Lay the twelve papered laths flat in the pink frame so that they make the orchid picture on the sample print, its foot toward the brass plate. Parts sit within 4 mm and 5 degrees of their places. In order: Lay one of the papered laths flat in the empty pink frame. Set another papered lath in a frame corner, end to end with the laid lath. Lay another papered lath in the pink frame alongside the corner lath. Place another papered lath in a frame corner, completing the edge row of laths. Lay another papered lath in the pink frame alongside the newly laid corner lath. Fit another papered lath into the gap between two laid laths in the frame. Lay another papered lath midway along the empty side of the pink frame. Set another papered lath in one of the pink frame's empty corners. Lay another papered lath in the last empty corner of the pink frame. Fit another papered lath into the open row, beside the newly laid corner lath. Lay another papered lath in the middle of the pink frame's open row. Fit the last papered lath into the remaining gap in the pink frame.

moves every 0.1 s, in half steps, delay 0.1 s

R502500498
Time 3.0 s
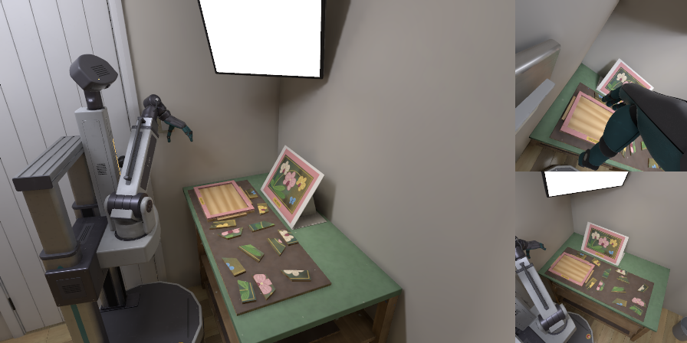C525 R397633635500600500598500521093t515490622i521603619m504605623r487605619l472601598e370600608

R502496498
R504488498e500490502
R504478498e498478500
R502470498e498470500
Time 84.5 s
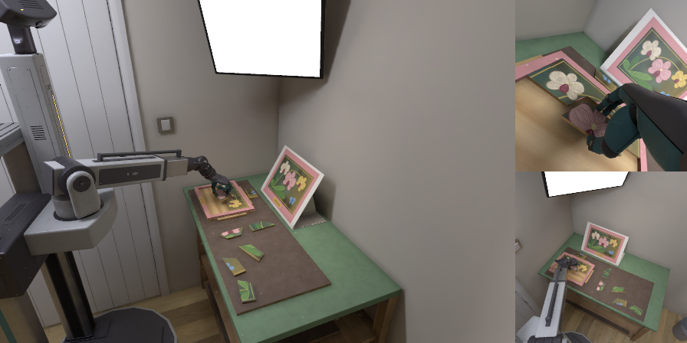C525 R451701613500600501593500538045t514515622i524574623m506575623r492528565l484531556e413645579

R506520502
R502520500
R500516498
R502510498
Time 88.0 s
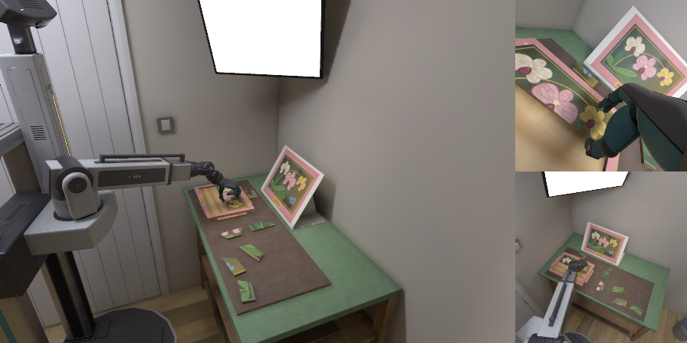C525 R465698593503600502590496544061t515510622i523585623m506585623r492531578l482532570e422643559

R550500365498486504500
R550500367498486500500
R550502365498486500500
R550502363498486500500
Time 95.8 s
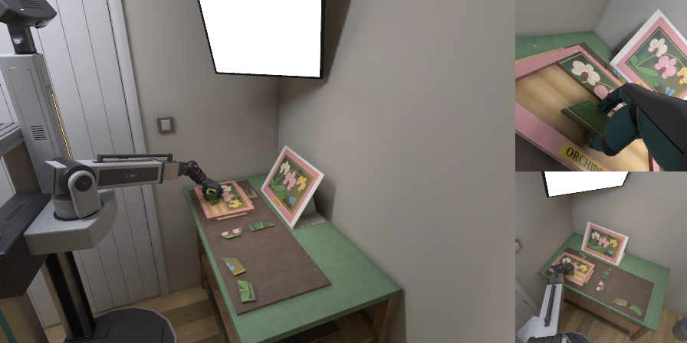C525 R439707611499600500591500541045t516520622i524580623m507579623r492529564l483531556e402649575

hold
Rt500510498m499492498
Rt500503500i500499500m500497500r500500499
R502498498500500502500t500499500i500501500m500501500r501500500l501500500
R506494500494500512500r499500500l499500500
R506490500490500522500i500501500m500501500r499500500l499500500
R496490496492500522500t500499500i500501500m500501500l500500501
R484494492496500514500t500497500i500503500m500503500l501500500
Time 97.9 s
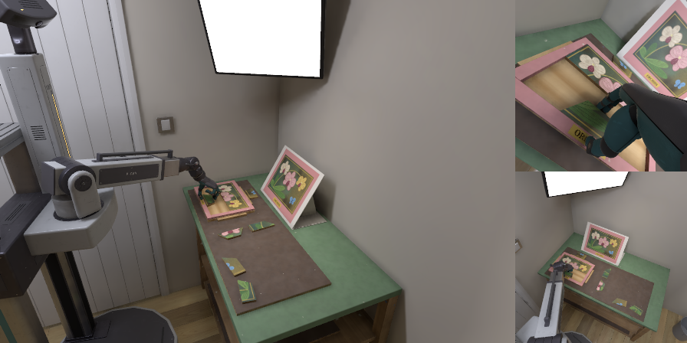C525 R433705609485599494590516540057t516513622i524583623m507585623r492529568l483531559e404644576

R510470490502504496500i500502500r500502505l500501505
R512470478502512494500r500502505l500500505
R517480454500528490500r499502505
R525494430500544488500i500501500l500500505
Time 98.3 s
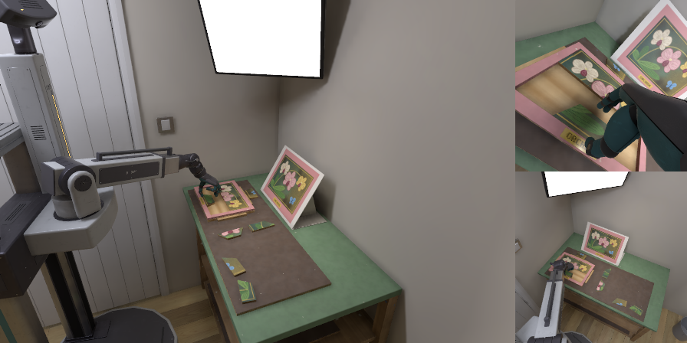C525 R435699607487599495592514537059t515511622i524584623m507585623r492530572l483531563e403640575

R534500403500558486500r500501503
R542502385500570486500l500502506
R546500375500576488500r500500502l500502504
R548500375500578490500l500501502
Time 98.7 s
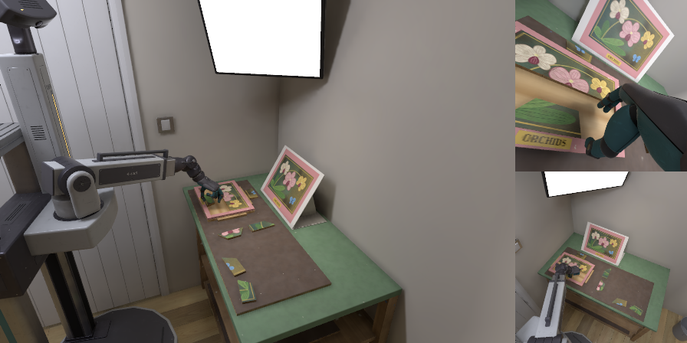C525 R442698588495600499600505497059t515511622i524585623m507585623r491532577l482531568e402641565

R548502375498578494500l500500501
R550502373498580498500t500499500l500500501
R550502373498578500500
R550502371496580502500
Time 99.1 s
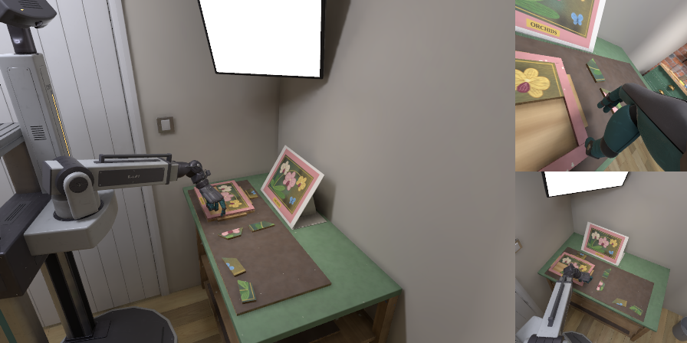C525 R451698561500600502583501444060t515511622i524585623m507585623r491532578l482532570e410641555

R550502373496580502500
R550502373496580500500
R550502373498578500500
R550502373498578502500
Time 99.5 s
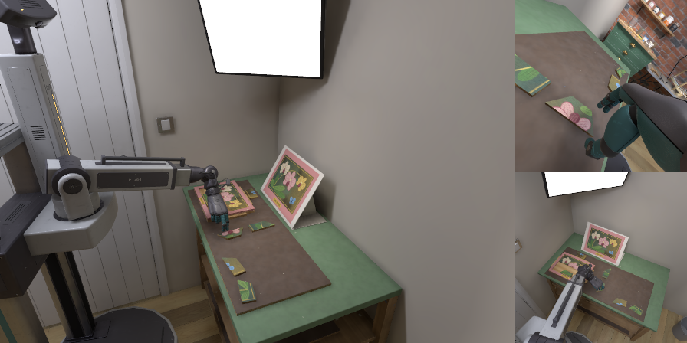C525 R461698534500600501538501407060t515510622i524585623m507585623r491532578l482532570e427642544

R550502373496580502500
R550502375496578500500
R550500375498578500500
R550500373498580502500
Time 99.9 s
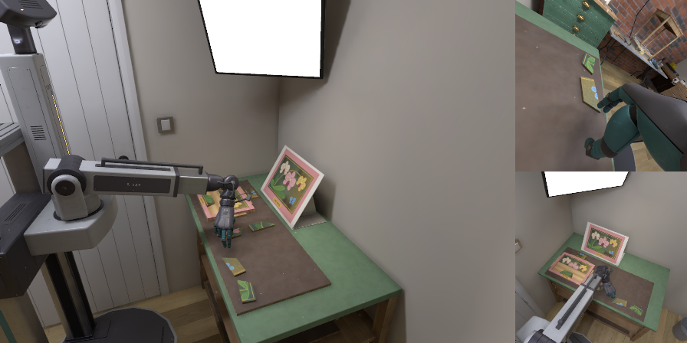C525 R471698508500600501481501402060t515510622i524585623m507585623r491532578l482532570e450643526

R550502371498580502500
R548502373498576500500
R548502375498576500500
R548502379498574500500
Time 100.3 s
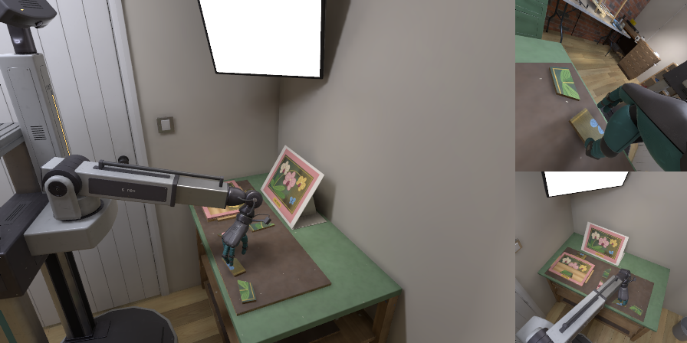C525 R481699481500600501430501428060t515510622i524585623m507585623r491532578l482532570e473643499

R540502395498564500500
R532502413500552500500
R521512446500534500500
R511524470498520500500
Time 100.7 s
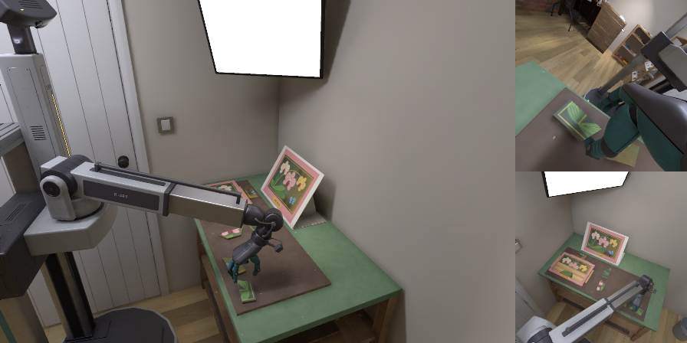C525 R489699458500600501405500469060t515510622i524585623m507585623r491532578l482532570e490644471

R506530488
R502528496500502500500
R500518500
hold
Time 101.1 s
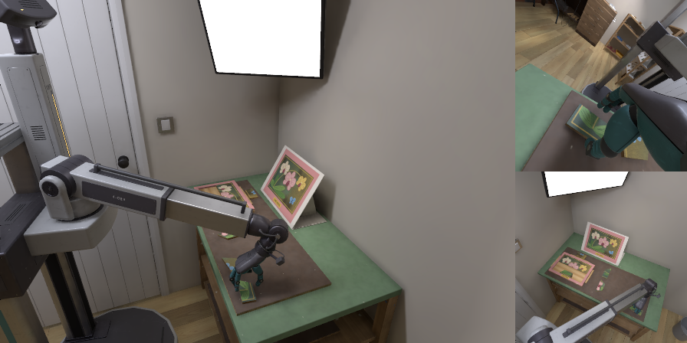C525 R491704454500600500402500478060t515510622i524585623m507585623r491532578l482532570e493649466

hold
hold
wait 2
R500500502
hold
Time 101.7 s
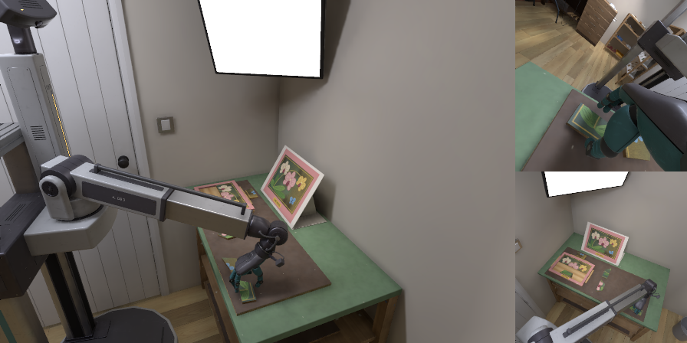C525 R491705454500600500402500478060t515510622i524585623m507585623r491532578l482532570e493650466

hold
hold
R500512498
R498524498500498500500
R498524498
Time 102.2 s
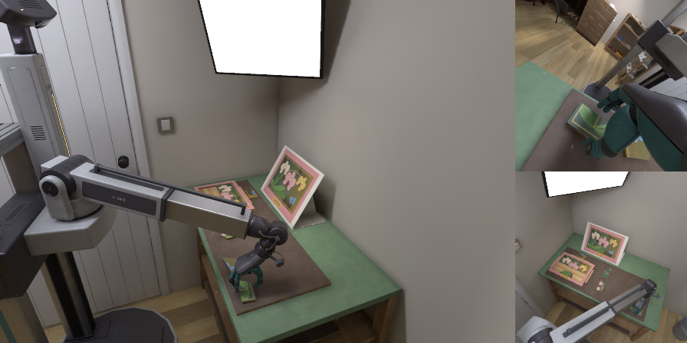C525 R491706454500600500402500478060t515510622i524585623m507585623r491532578l482532570e493651466

R500518500
R502510500
hold
hold
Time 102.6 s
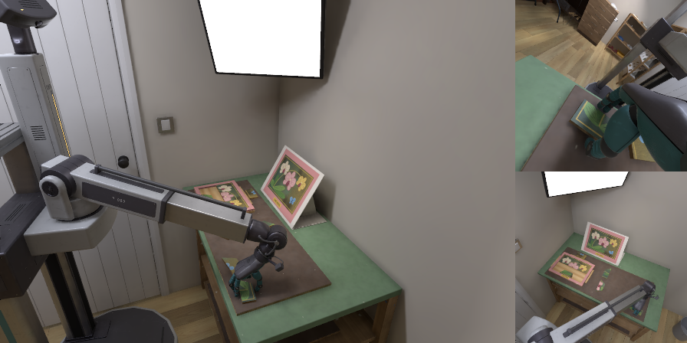C525 R490710454500600500403500477060t515510622i524585623m507585623r491532578l482532570e492654466

Rt500503500m500498500
Rt500508500i499497500m500495499r500499496l501500498
Rt500514499i499494500m499492499l502499496
Rt501515498i499493500m499492499r500499496
Rt501512498i500494500m500494499r500499496l502499496
Rt500510498m500493499r500499496l501499496
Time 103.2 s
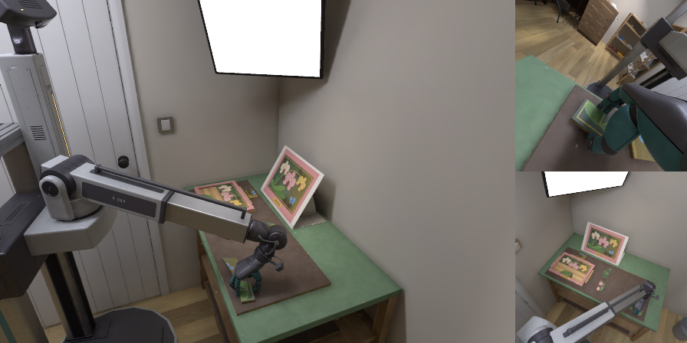C525 R490710454500600500403500477047t515519621i523580623m506580622r491531575l483531567e492654466

R500498500i500495500r500499496l501499496
R500486500t500510498i500494500m500492499r500499496l501500496
R500470502t500511498r500499496l501500497
R498456510500496500500m500492499r500499496l501500497
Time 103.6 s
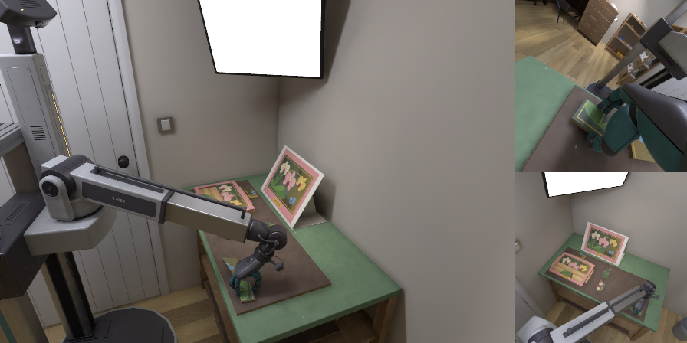C525 R490709454500600500403500477045t515519621i523579623m506579622r492530571l483530562e492653466

R494452522500488500500t501513497i499494499m500491498r500499496
R485460546500474500500
R475472572500460500500r500500496l500501499
R464484601500446502500
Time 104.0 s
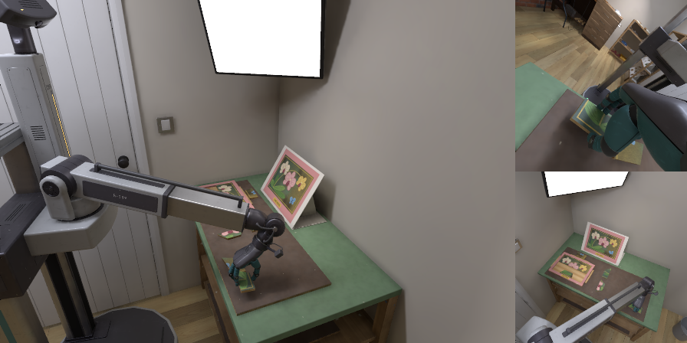C525 R489700459500600501405500468045t516519621i523579623m506578623r492528568l484530558e489645473

R458494621500436502500
R454500631500432500500r500500497
R454500633500430500500
R454500633502430500500
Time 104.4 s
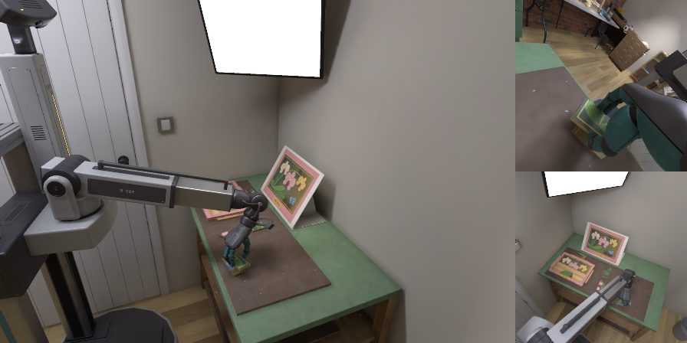C525 R480698484500600500429500430045t516519621i523579623m506578622r492529565l483531557e473643502

R454500631502432500500
R454498631502430500500
R454498631502430500500
R454500631502430500500
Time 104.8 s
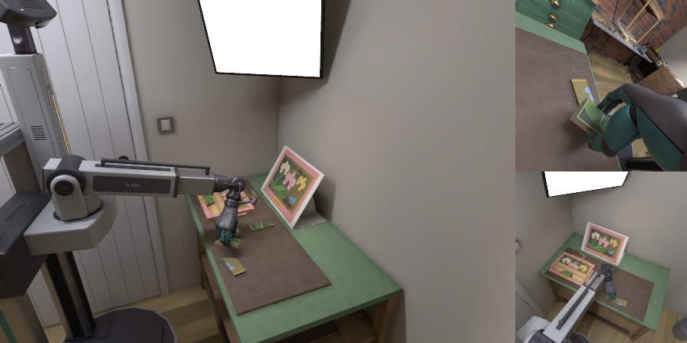C525 R470698512500600500473500404045t516519621i523579623m506578622r492528565l483531557e452643530

R454500631502430500500
R454500631502430500500
R456500629502430500500
R456500631504430502500
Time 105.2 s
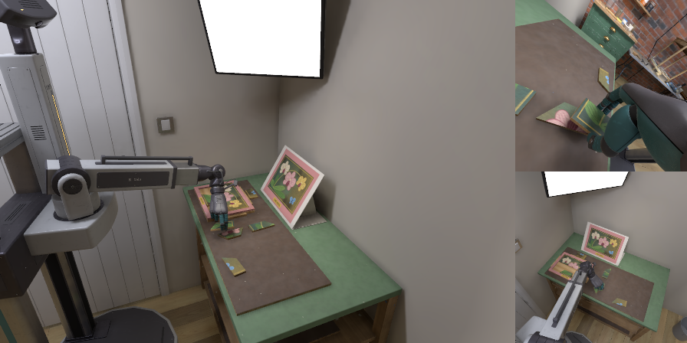C525 R460698541500600499526499403045t516519621i523579623m506578622r492528565l483531557e430642552

R456500631504432502500
R456500633504430500500
R458498629504430500500
R456498631504428502500
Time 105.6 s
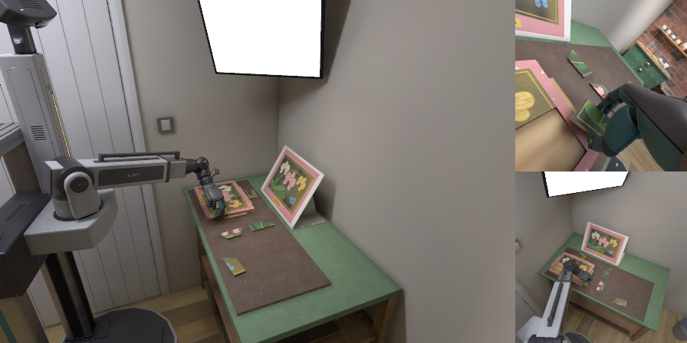C525 R450698569500600499570499429045t516519621i523579623m506578622r492528565l483531557e412642568

R456500633502430502500
R456500633504430500500
R458500631504430500500
R458498631504430502500
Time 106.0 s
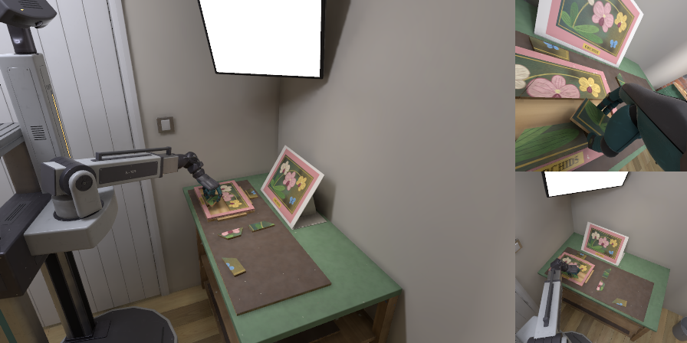C525 R440698598500600499597500474045t516519621i523579623m506578622r492528565l483531557e400642580

R460500627504432502500
R466506611504440502500
R474514586504454502500
R483518556504470502500t499513497i500495500
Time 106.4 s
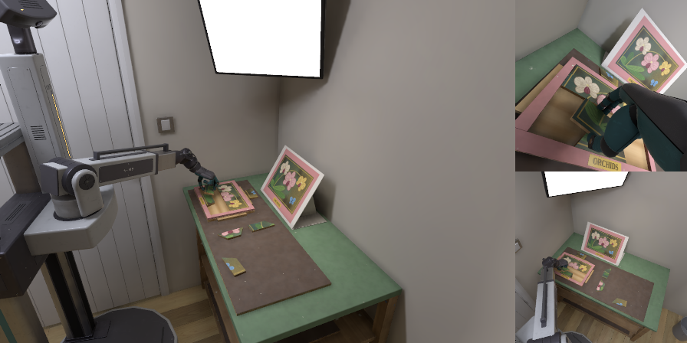C525 R431698624500600499597500523045t516519621i523579623m506578622r492528565l483531557e394642592

R495516530504482502500
R502510512
hold
R504500500
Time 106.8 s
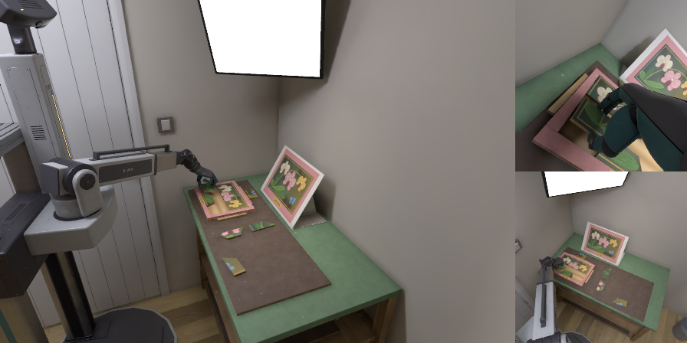C525 R428701633500600500592500538045t515519621i523579623m506578622r492528565l483531557e394645596

hold
R502500498500500500500t501513498
hold
R504504500
R508510504
R510516504
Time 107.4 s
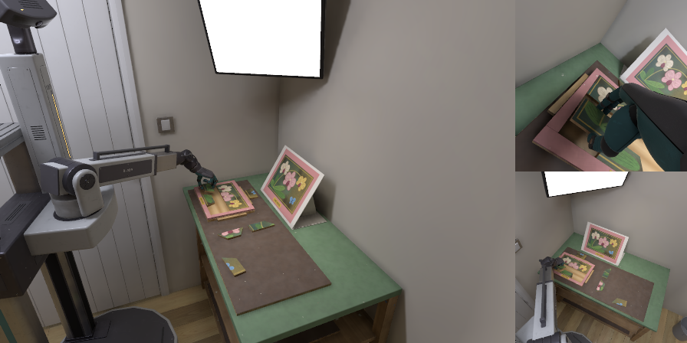C525 R428702633500600500592500538045t515518622i523579623m506578622r492528565l483531557e394646596

R506520500
R502518498
R502514500
R502508502
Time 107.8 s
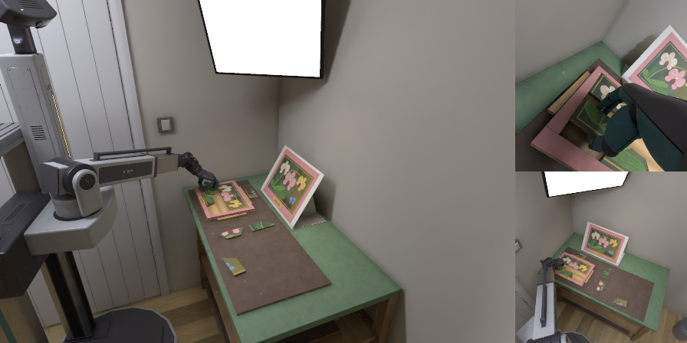C525 R429706634499600500593500538045t515518622i523579623m506578622r492528565l483531557e395649597

hold
Rt502514497
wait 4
R502500498
hold
hold
R502498498t501507499i500497500m500496499r500500499l501500500
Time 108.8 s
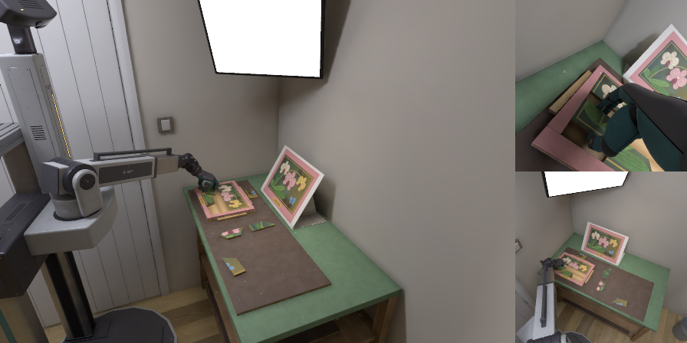C525 R429707634499600500592500538045t515518622i523579623m507578622r492528565l483531557e395650597

R504496498500500502500t499500500i500499500m499500500r500500501l500500501
R506492500494500512500t500499500i500501500m500501500r499500500l500500501
R506490500490500522500r500500499l500500501
R496492498492500522500t500499500i500501500m500501500r500500499l500500499
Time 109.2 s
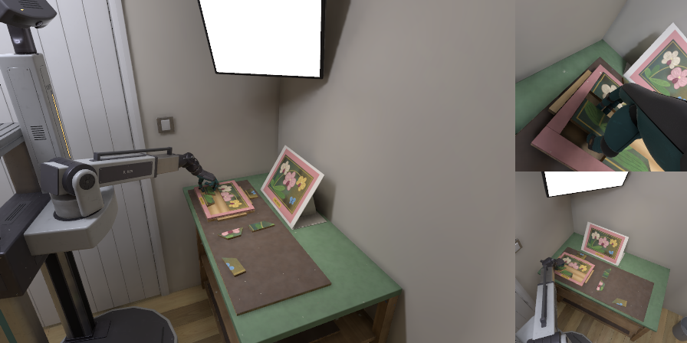C525 R429706634496600499592504538048t515517622i524579623m506579623r492528565l483531557e397648598

R484496492494500514500i500502500m500501500
R478496488t500495500i500505500m500505500r500500501l500500501
R474498486t500494500m500505500r500500503l500500502
R478498488r499502509l500500508
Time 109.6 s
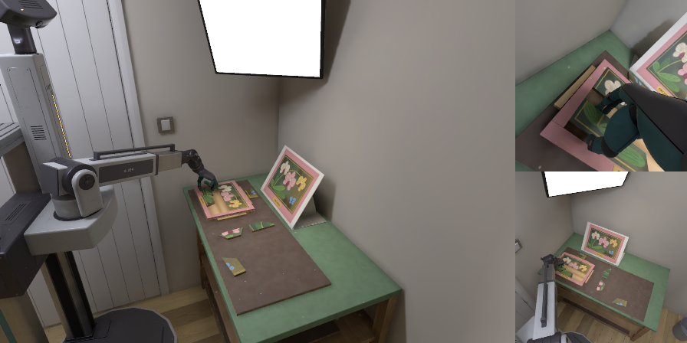C525 R426705632485599494591516537052t515515622i524582623m506581623r492528565l483531556e399645599

R486500492l500500508
Rr499502508l500502510
R500500498r500501503
Rr500501503l500502505
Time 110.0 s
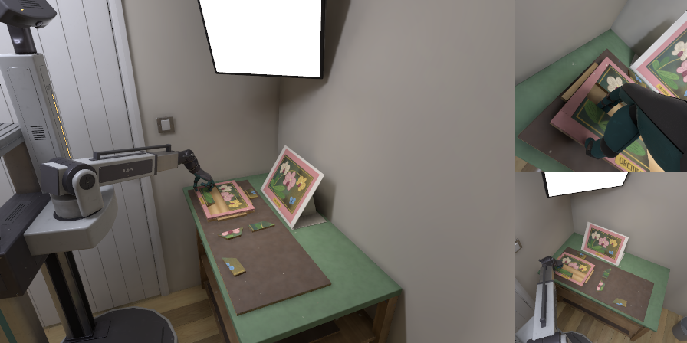C525 R422705631485599494591516538060t515510622i524585623m506585623r491530574l482531565e396645597

hold
hold
R508498502
R514496504i500499500m500499501
R514486504l500500501
